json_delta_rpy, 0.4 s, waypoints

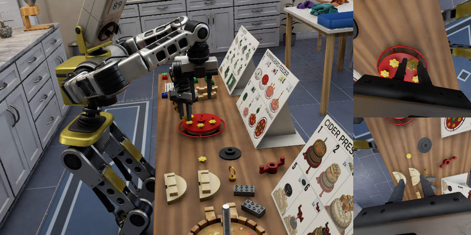R 490 -222 1061, 0 0 -100, 97 23 0, 40. L 374 -1 870, 0 -1 -100, -91 42 -1, 27. Base. Camera 688 -1250 1506, -24 86 -44, 97 22 -10

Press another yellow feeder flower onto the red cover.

{"right": {"position": {"x": 0.0, "y": 0.1, "z": 0.3}}, "left": {"position": {"x": 36.0, "y": 89.7, "z": -2.1}, "rotation": {"roll": 0.4, "pitch": 0.0, "yaw": 0.8}, "grip": 0.00}}
